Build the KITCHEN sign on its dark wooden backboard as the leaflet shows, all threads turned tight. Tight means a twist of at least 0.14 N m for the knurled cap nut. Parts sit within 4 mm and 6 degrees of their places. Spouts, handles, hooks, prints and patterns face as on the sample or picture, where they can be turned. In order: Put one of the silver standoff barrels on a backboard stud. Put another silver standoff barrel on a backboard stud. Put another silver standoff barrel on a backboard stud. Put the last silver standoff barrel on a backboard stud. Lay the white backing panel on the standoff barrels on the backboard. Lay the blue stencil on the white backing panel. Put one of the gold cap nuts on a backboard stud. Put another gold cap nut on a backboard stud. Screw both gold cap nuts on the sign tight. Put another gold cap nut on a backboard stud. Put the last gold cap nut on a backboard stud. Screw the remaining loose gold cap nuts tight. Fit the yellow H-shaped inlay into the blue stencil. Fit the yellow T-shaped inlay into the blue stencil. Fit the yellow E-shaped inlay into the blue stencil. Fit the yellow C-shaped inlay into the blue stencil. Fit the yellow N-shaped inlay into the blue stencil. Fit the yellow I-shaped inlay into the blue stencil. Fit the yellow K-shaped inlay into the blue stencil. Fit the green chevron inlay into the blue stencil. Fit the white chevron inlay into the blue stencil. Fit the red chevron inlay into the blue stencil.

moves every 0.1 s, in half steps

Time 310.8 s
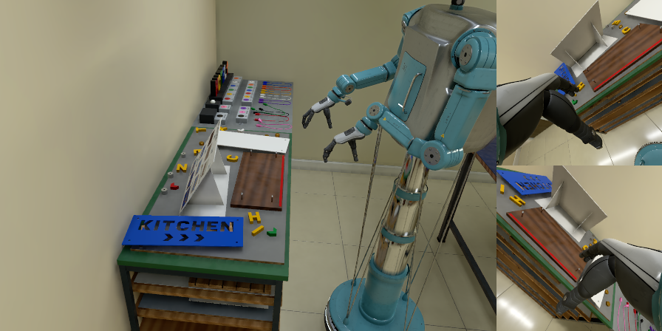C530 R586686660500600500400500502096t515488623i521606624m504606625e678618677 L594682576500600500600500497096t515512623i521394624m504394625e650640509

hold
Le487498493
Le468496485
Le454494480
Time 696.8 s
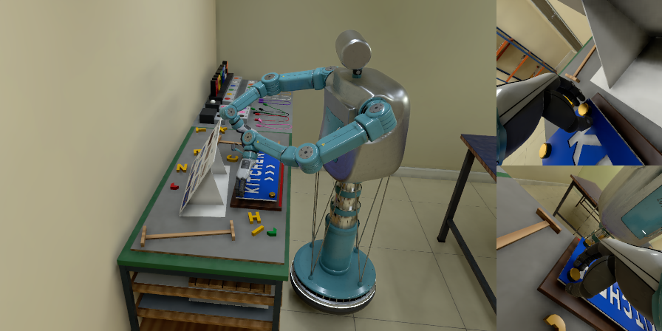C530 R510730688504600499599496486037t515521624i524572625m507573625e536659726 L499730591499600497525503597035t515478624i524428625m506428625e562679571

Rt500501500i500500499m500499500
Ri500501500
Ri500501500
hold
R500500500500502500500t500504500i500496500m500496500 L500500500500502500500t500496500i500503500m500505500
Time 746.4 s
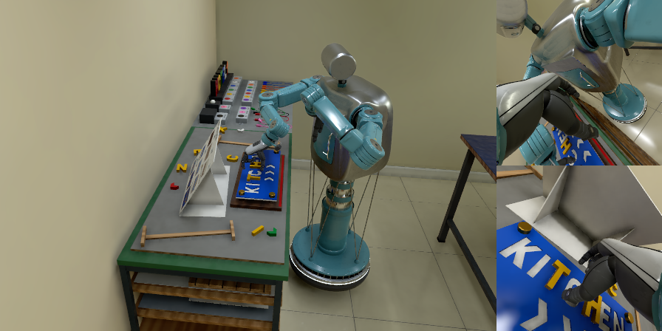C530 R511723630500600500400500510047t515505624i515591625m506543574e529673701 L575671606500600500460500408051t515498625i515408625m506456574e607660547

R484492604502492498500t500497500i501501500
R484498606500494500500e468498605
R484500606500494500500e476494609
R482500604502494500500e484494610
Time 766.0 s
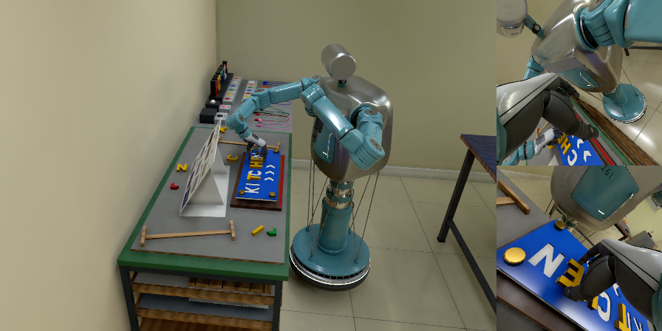C530 R518730662500600500599500489034t515513624i516580626m507543565e523678724 L575671606500600500460500408051t515498625i515408625m506456574e607660547

R500484500
R500484500t502516498m500501499
hold
hold
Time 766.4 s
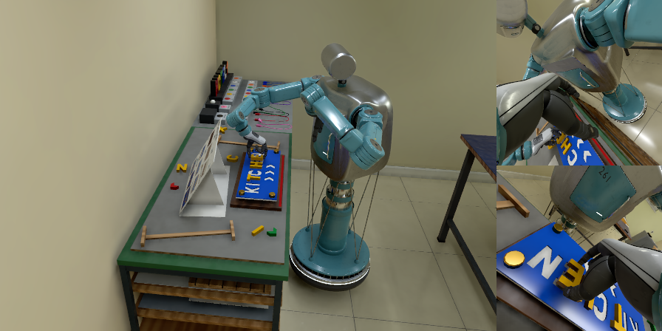C530 R518727662500600500599500489035t515513624i516580626m507544563e522676724 L575671606500600500460500408051t515498625i515408625m506456574e607660547

hold
R500506500500502500500
R502510500500504500500
R502512500
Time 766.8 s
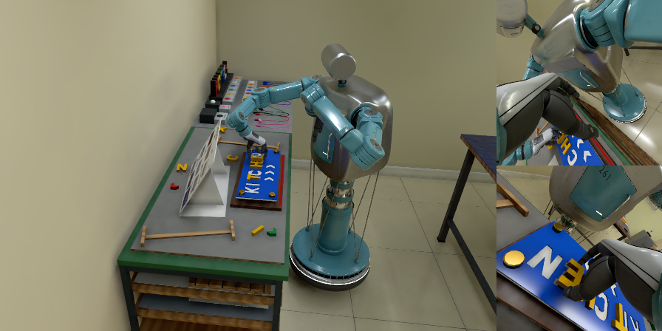C530 R518728662500600500599500487035t516513624i516580626m507544563e522677725 L575671606500600500460500408051t515498625i515408625m506456574e607660547

R500512500
R500510500
R500506500
hold
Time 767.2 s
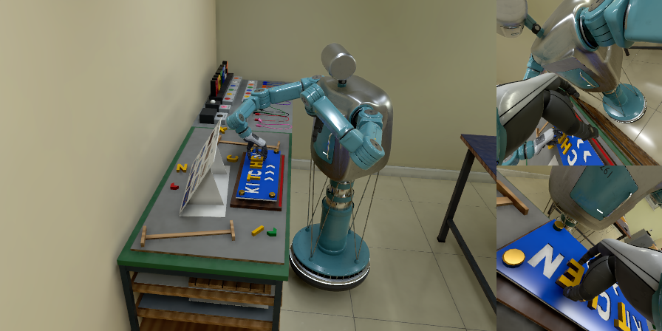C530 R518730662500600500599500487035t516512624i516580626m507544563e523678724 L575671606500600500460500408051t515498625i515408625m506456574e607660547

R500504500
hold
hold
hold
R500502502
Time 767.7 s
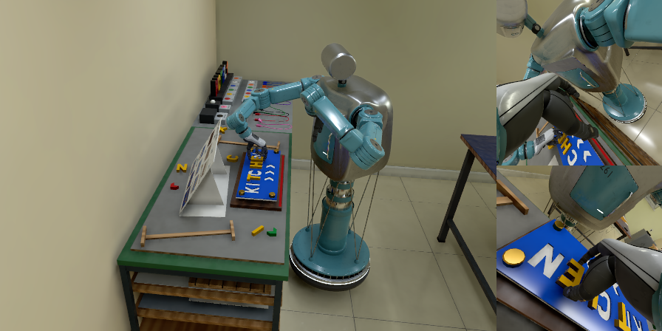C530 R518730662500600500599500487035t516512624i516580626m507544563e523678724 L575671606500600500460500408051t515498625i515408625m506456574e607660547

R498502502
R500502502500498500500
R504502502
R502502502
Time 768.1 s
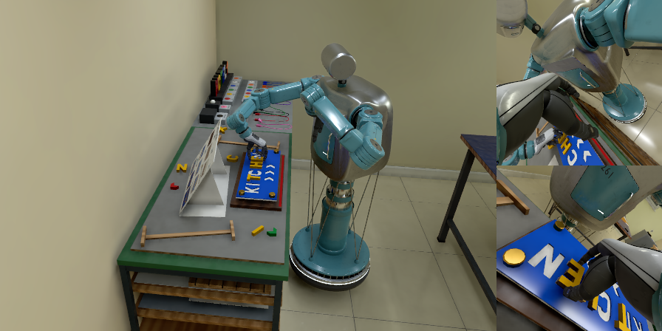C530 R518730662500600500599500488035t515512624i516580626m507544563e523678725 L575671606500600500460500408051t515498625i515408625m506456574e607660547

R498502502
hold
R500502500
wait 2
R500504500t501509499i500492499
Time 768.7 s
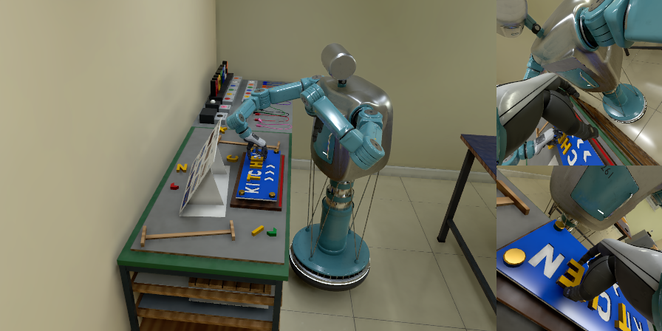C530 R518730662500600500599500488035t515512624i516580626m507544563e523678724 L575671606500600500460500408051t515498625i515408625m506456574e607660547

Rt499500500i500499500
Rt500499500i500501500
R500502500t500499500i500502500
R500498500t500498500i500502500
R500494500t500497500i500503500
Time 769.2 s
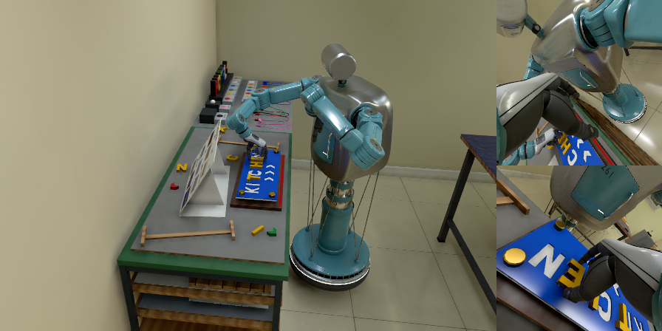C530 R518731662500600500599500488039t515510624i515582626m507544563e523678725 L575671606500600500460500408051t515498625i515408625m506456574e607660547

R500482498t500495500i500505500m500499504
R500474498t500497500i500504500m500499507
R500480500t500499500m500499507
Rm500500506
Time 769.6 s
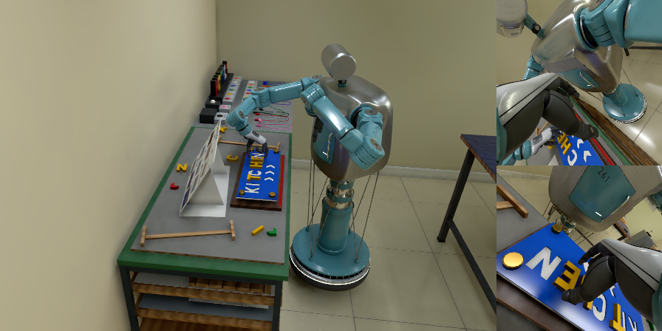C530 R518727662499600500599500488044t515506624i515587626m507543569e522677725 L575671606500600500460500408051t515498625i515408625m506456574e607660547

Rm500500504
Rm500501503
hold
R500498498t500506500i500495500m500500501
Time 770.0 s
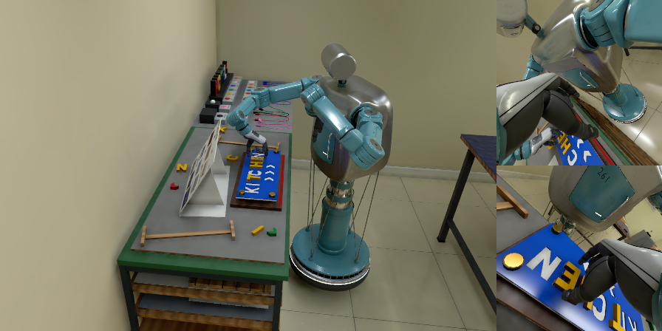C530 R518727662500600500599500488044t515507624i515587626m507544574e522677725 L575671606500600500460500408051t515498625i515408625m506456574e607660547

Rt500511500i500490500
R500496498t500512500i500489500
R500496500t500510500i500489500
Rt500509500i500494500
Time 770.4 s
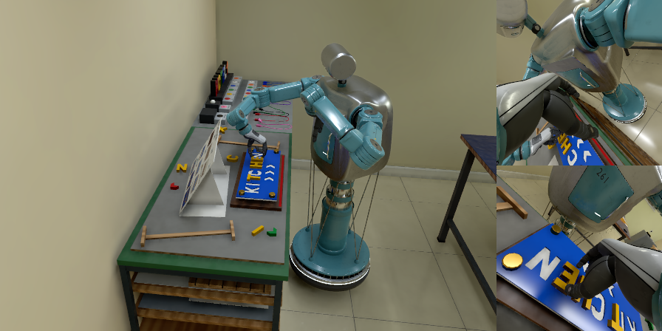C530 R518726662500600500599500488026t515518624i515575626m507543574e522676724 L575671606500600500460500408051t515498625i515408625m506456574e607660547

R498498500t500501500i500494500
Rt500502500
R500502498
Rt501507499i501493498m500500499
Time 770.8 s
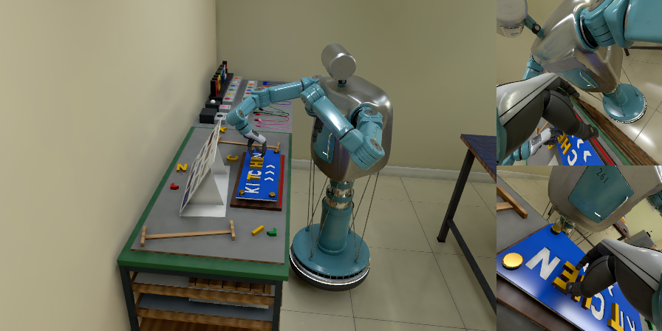C530 R518726662500600500599500488019t515522624i515569626m507543574e522676724 L575671606500600500460500408051t515498625i515408625m506456574e607660547

R500504500t501500500i500499500m500500501
R500508500t500501500i500501500e500496500
R500512500
R500512500
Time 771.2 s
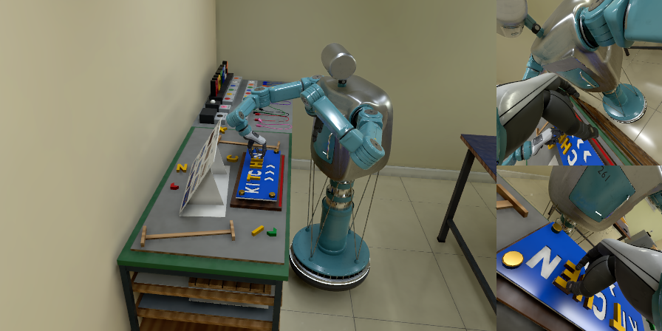C530 R518727662500600500599500488017t515524624i516569625m507543575e522676724 L575671606500600500460500408051t515498625i515408625m506456574e607660547

R500514500
R500518500
R500518500i499501500
R500518500
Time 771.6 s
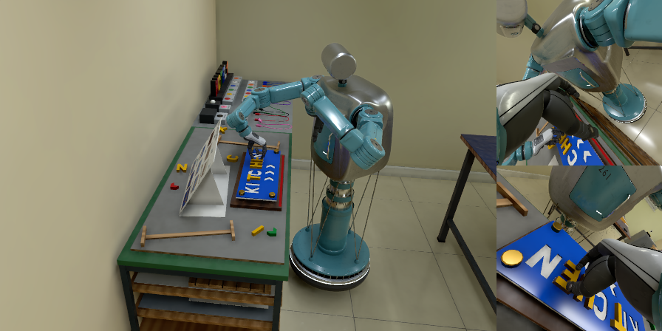C530 R518728662500600500599500488018t515524624i515569625m507543575e523677724 L575671606500600500460500408051t515498625i515408625m506456574e607660547

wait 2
Rt500503500i500499500m500500499
Rt501507499i501495499m500500497
R498512502500502500500t501509499i501493499m500500498 L494502503500498500500
R495490513500508498500t500506499i500496500 L476514518500488500500
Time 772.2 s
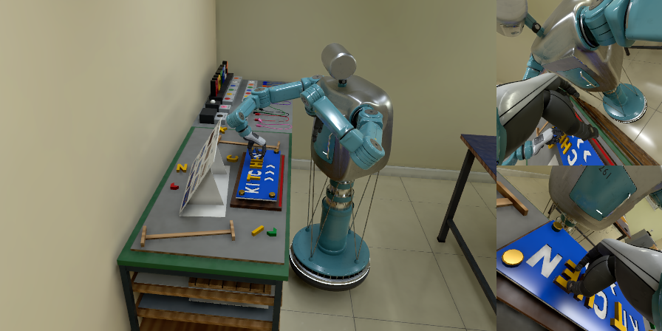C530 R517728662499600500599501487012t515527624i516564624m507543573e522677724 L574671607500600500461500408051t515498625i515408625m506456574e607660547

R492468527498514498500t500499500i499505501m500500501 L455526538500478500500
R483460552494524501500t500491501i499510501 L441536554500470500500
R475472575494532501500t500491501i500509501m499500502e500488606 L436540562500466500500
R470486587492538501500 L432544565500464500500
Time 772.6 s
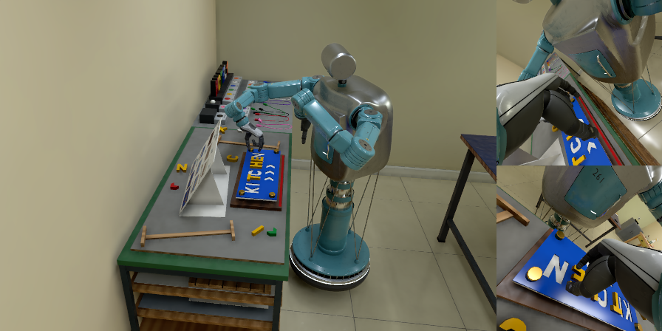C530 R513722674499600496595500468022t515521624i515573625m506543574e521675739 L562679618501600500482500402051t515498625i515408625m506456574e599662550

R468494589492538503500i500502500 L428544563500462502500
R468498589494538503500 L428544563500462502500
R468500589494538503500t500499500 L428544565500462502500e454506526
R470500589494536503500e537494595 L428544565500462502500e454504528
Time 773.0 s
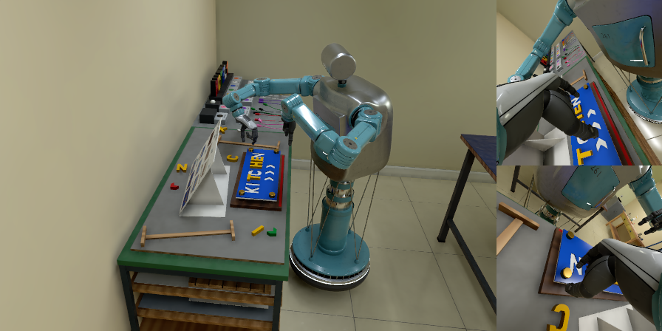C530 R507721692495600492582500443024t515520625i515574625m506543575e526675761 L547688631501600499509499400051t515498625i515408625m506456574e589664555

R470500589494536505500e542490588 L428542563500462502500e455506530
R470500589494538505500e546490582 L430544563502462502500e453508537
R470500589494538505500 L430546563502462502500
R468500589494536505500 L428544565500462502500
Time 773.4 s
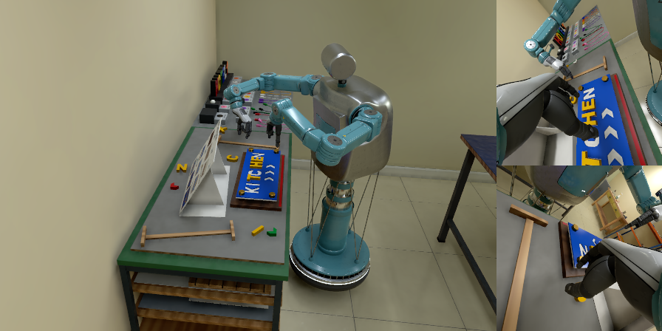C530 R500721711489599490564500423024t515519624i515574625m506543575e536673779 L532697644501600500535500406051t515498625i515408625m506456574e579666563

R470498587497536506500 L428544565500462502500
R470500587497538506500 L428544565500462502500
R470500587497538506500 L430546563500462502500
R470500589497538506500 L428544563500462502500
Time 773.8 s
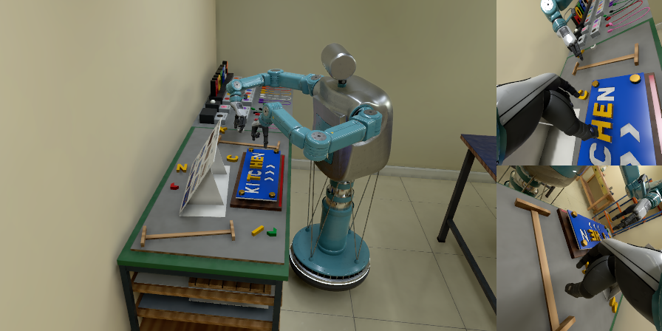C530 R493721729482598491541500409024t515519624i515574625m506543575e547672791 L517706658501600500559500419051t515498625i515408625m506456574e569668575

R470500589499536506500 L428544563500462502500
R470498587499536508500 L428544563500462502500e459508578
R470500587499538508500 L428546563500460502500
R470500587499538508500 L428544563500460502500
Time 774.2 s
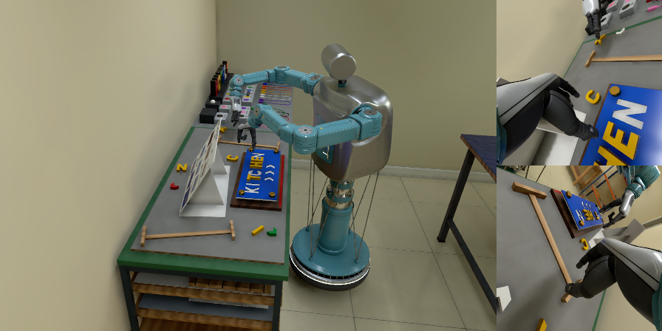C530 R487721748475597496515500401025t515519624i515574625m506543575e556669799 L502715671501600500579500438051t515498625i515408625m506456574e560670592

R470500587499538508500 L430548563500462500500
R468498585501538508500 L433552558500464502500
R468498585501536506500 L441558554500464502500
R470500585501536506500 L457560538500468502500
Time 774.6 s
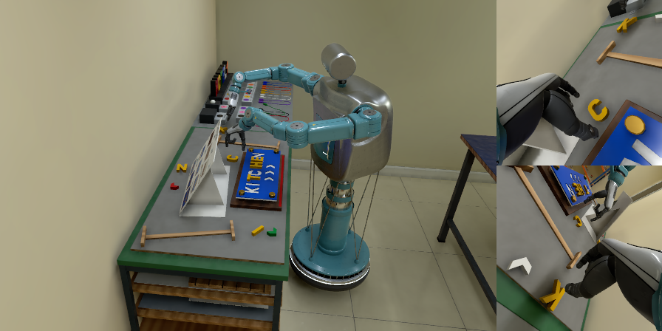C530 R480721767470595503488499401025t515519624i515574625m506543575e562667802 L489727683501600500592499460051t515498625i515408625m506456574e555675612

R472500583503536508500 L474556523500474502500
R475500573503532508500 L489536507
R479500556503526506500 L496514500500494502500
R489500533
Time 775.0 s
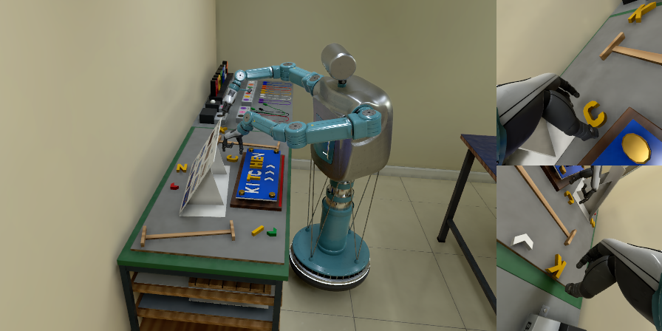C530 R475721780468594510469500405025t515519624i515574625m506543575e565666804 L487733685500600500595500469051t515498625i515408625m506456574e556679620

hold
R500500502500502500500
hold
R500500498500500500500
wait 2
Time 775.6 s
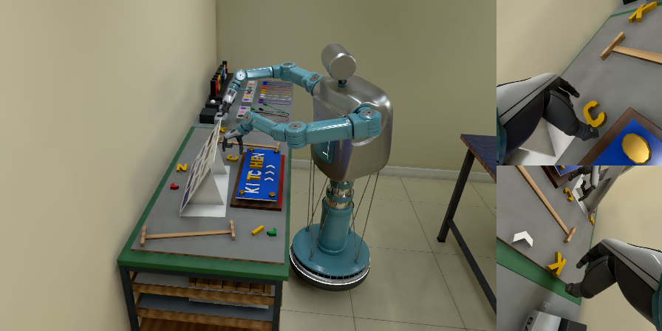C530 R475721781468594511466500406025t515519624i515574625m506543575e566666804 L487733685500600500595500469051t515498625i515408625m506456574e556679620

R500500498
hold
R500500498
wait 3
L500512500t500497500i500505500
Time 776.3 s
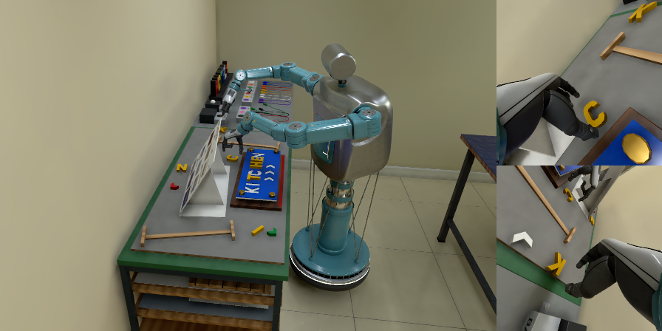C530 R475721781468594511467500406025t515519624i515574625m506543575e566666804 L487733685500600500595500469051t515498625i515409625m506456574e556679620

L500522500
L500518502t500497500
L500508502t500497500
Lt500501500i500502500
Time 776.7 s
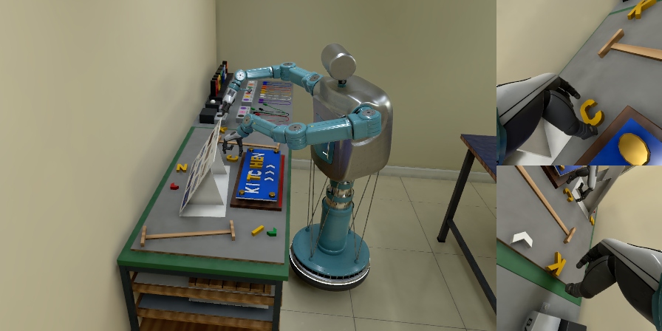C530 R475721781468594511467500406025t515519624i515574625m506543575e565666804 L487736685500600500595500469045t515495625i515413625m506456574e556680620

L500500498t500496500i500506500m500500499
Lt500500499i499500500m499500500e498490500
Lt500498500i500502500m499500500
R500500500 Li500497500m500500501
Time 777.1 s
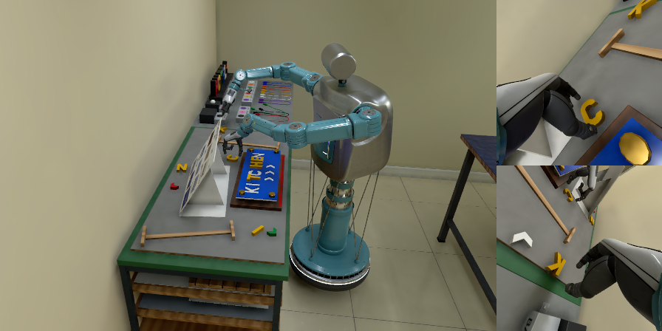C530 R475720781468594511467500406025t515519624i515574625m506543575e565666804 L487736685500600500595500469042t516494624i515416625m505456574e556679620

hold
L500508500
L500522500
L500530500
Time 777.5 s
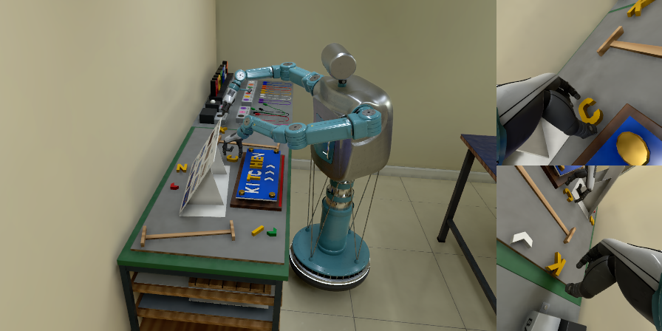C530 R475721781468594511467500406025t515519624i515574625m506543575e565666804 L487739685500600500595500469043t515493625i515414625m506456575e556680621

L500528500498502500500
L500518502
L500508502500500500500
hold
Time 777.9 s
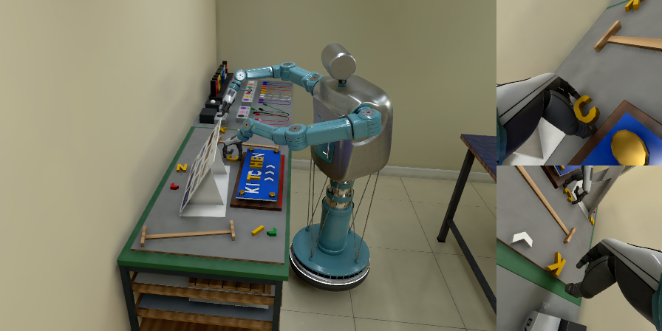C530 R475721781468594511467500406025t515519624i515574625m506543575e565666804 L487742685500600500595500469043t515493625i515414625m506456575e557682622

L500500500t500500499
hold
Lt500499500i500503500
Lt500495500i500505500
Li500505500
Li500505500
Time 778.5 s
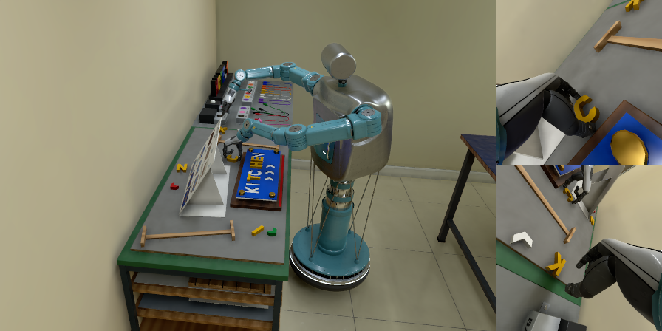C530 R475721781468594511467500406025t515519624i515574625m506543575e565666804 L487742685500600500595500469037t515489624i515418625m506456575e557682622

Lt500500501i500501500
Lt500494500i500507500m500500498
Lt501488499i501512499m500500497
Lt501484498i501516498m500500497
L500484500m500500497
L502456502500502500500t501483498i502517498m500500497
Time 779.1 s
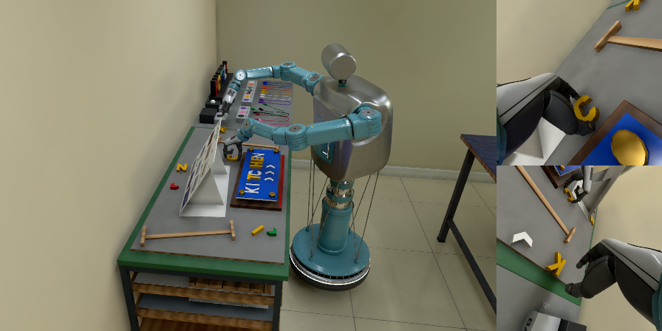C530 R475721781468594511467500406025t515519624i515574625m506543575e565666804 L487742685500600500595500469035t515488624i515420625m506456572e557682622

L513434505500506500500m500500497
L527424510500510498500m500500497
L546430518500512500500m500500497
L565448526500512500500e495470472
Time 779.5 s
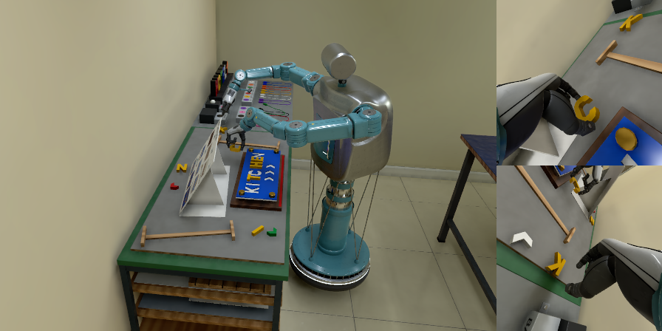C530 R475721781468594511467500406025t515519624i515574625m506543575e565666804 L492726687500600500593500463034t515488624i516420625m506456567e555675617

L569466526500510500500m500500497
L560476522500508498500
L542484518500506498500
L521494508m500499498
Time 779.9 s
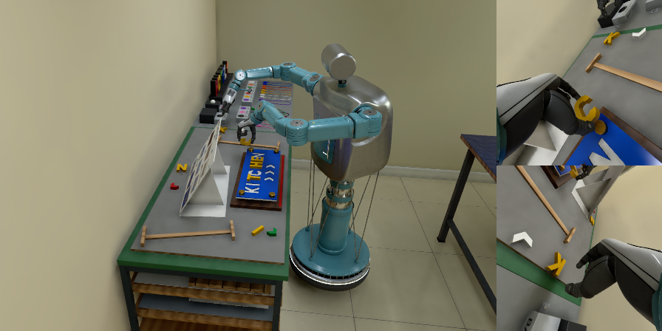C530 R475720781468594511467500406025t515519624i515574625m506543575e565666804 L504721692500600500590500457034t515488624i516420626m506456565e555672613

hold
hold
hold
B500501501
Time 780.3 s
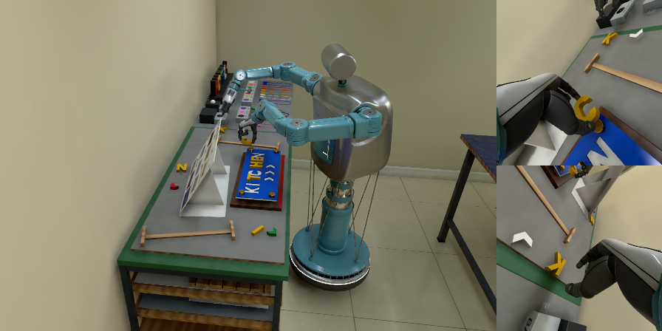C530 R475721781468594511467500406025t515519624i515574625m506543575e565666804 L505721692500600500590500457035t515488624i516420626m506455563e555672613

B502503509
L500500500 B504507524
B506512541
B508516554
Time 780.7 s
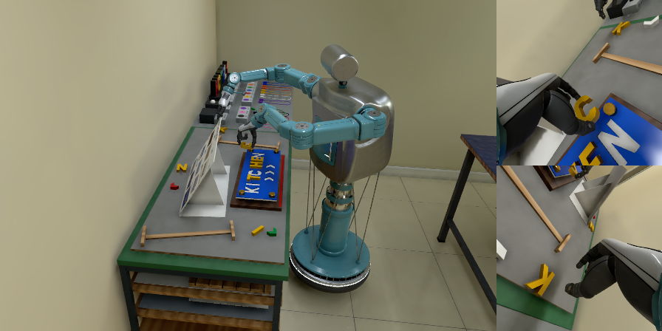C530 R466721762467594508475500403025t515519624i515574625m506543575e557666796 L504721677500600500594500465035t515488624i516420626m506455563e559672605

B510519563
B510520566
B509519564
B508517557
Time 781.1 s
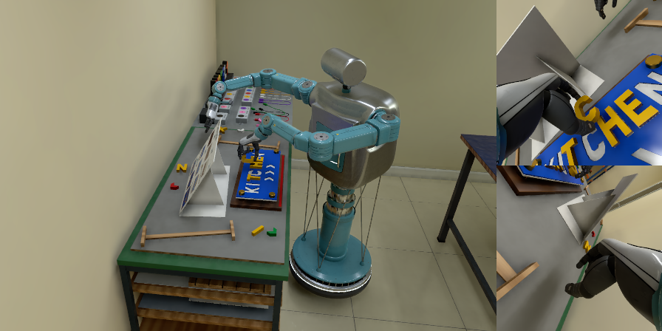C530 R452721719466594502495500400025t515519624i515574625m506543575e535666770 L506721642500600500599500484035t515488624i516420626m506455563e574672583

B507514546
B505509532
B502504515
hold
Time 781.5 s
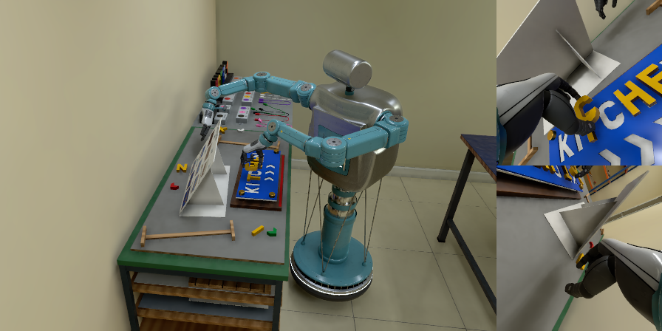C530 R449721700466594499503500400025t515519624i515574625m506543575e525666754 L509721628500600500600500492035t515488624i516420626m506455563e584672573

hold
hold
hold
hold
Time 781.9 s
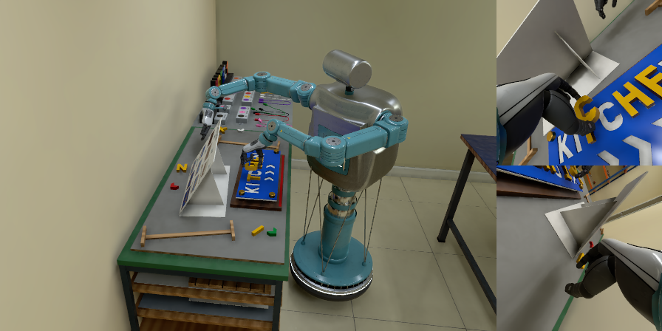C530 R449721701466594499502500400025t515519624i515574625m506543575e526666755 L509721629500600500600500492035t515488624i516420626m506455563e584672573

hold
R488498475t500498500i500502500 L509512513500502500500
R477496446t500493500i500507500 L518522524500506500500
R467494425t500488500i500512500 L523526528500506500500
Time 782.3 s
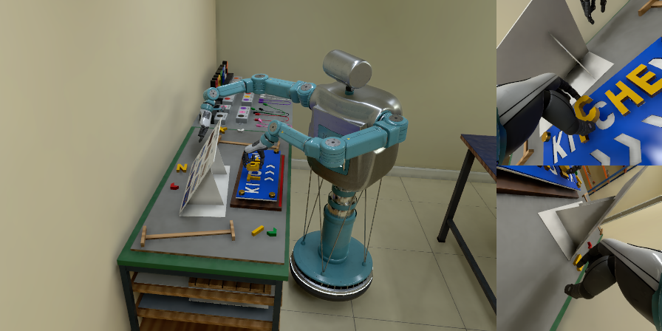C530 R446720694466594499503500400030t515516625i515578625m506543575e523668751 L512724632500600500599500489035t515488624i516420626m506455563e584674574

R464494417t500485500i500515500 L520522524500506500500
R462492413 L513514515
R462494411 L505506506
R460502411t500497500
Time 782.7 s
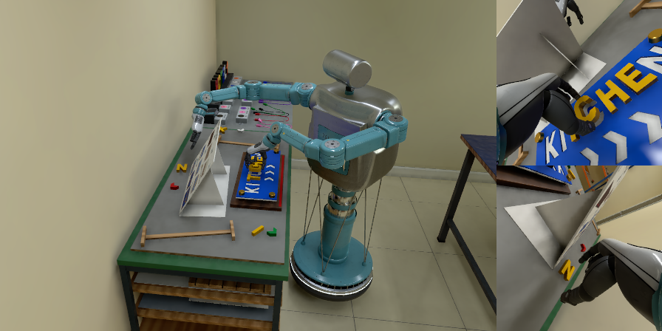C530 R438719676466594499503500400050t515503625i515591625m506543575e513672737 L514726635500600500599500487035t515488624i516420626m506455563e584676574

R462514415
R469536429
R477554444
R485560463500502502500e490520453
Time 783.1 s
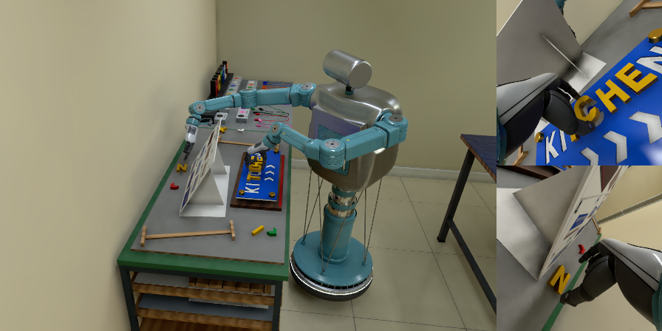C530 R432727662466594499502500400051t515501625i515591625m506543575e507676721 L514726635500600500599500487035t515488624i516420626m506455563e584676574

R490554479e495516468
R495532492 Lt503483498
R500514498
hold
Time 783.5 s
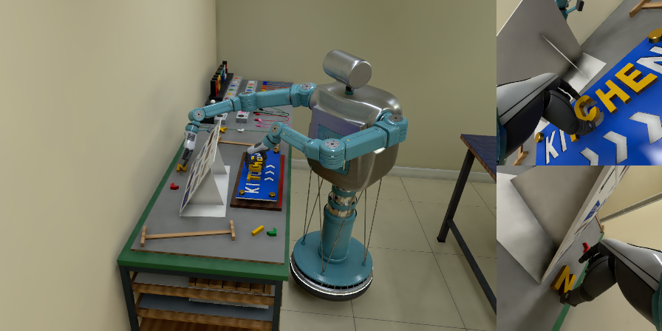C530 R431733660466594499502500400051t515501625i515591625m506543575e507679716 L514726635500600500599500487035t517488625i516420626m506455563e584676574

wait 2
Lt500483498
hold
R498498502
R498498504
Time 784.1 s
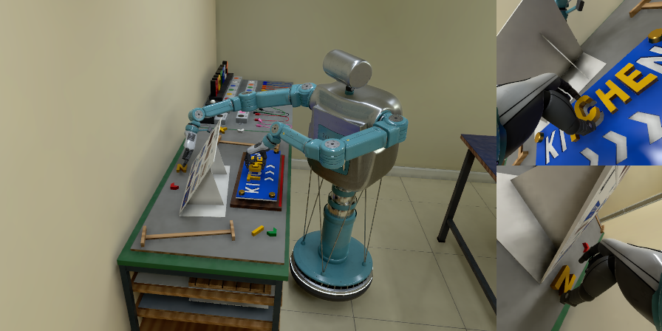C530 R431733660465594499502500400051t515501625i515591625m506543575e507679716 L514726635500600500599500487035t517488625i516420626m506455563e584676574

hold
hold
hold
L500510498500502502500
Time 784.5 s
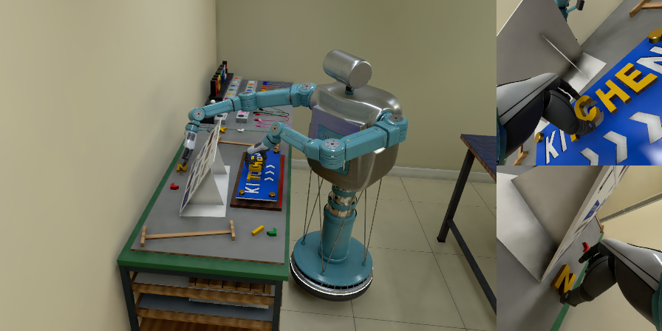C530 R431733660465594499502500400051t515501625i515591625m506543575e507679717 L514726635500600500599500487035t516488625i516420626m506455563e584676574

L498522498
L500522498500502500500
L500514500
L500510500
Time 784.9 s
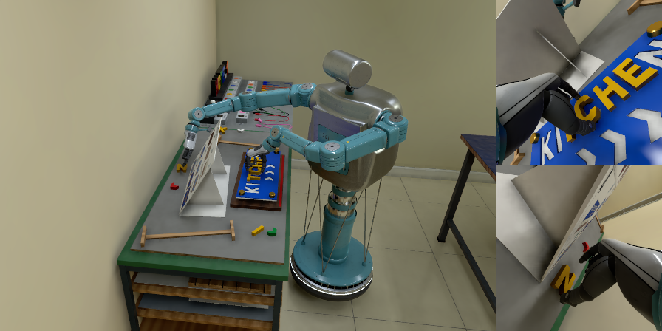C530 R431733660465594499502500400051t515501625i515591625m506543575e507679717 L514730634500600500599500486035t516488625i516420626m506455563e585678574

L500508500
hold
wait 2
L500502500500498500500t500491499i501508499
Lt500501500i500501500
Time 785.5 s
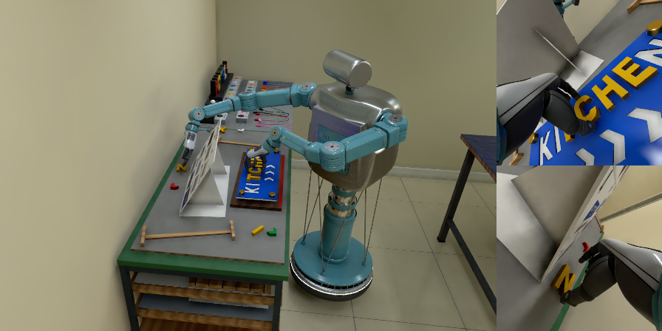C530 R431733660465594499502500400051t515501625i515591625m506543575e507679717 L514731634500600500599500487035t516488625i516420626m506455563e585678574

Li500499500
L500500500500502500500t500501500i500499500
L500498500t500502500i500498500
L500494500t500503500i500497500
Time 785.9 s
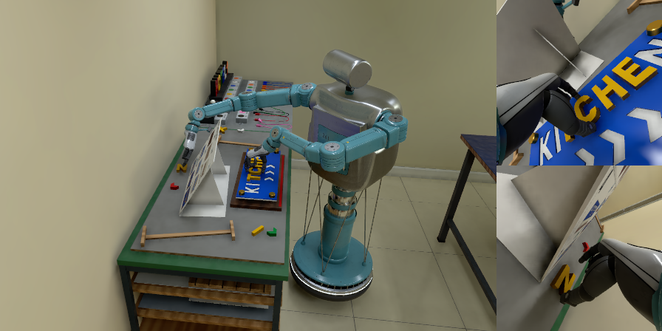C530 R431733660465594499502500400051t515501625i515591625m506543575e507679717 L514730634500600500599500486039t516490625i516417625m506455563e585678574

L500482500t500505500i500495500m500501504
L500474500t499503500m500501507
L500480500t499501500m500502507
Lm500500506
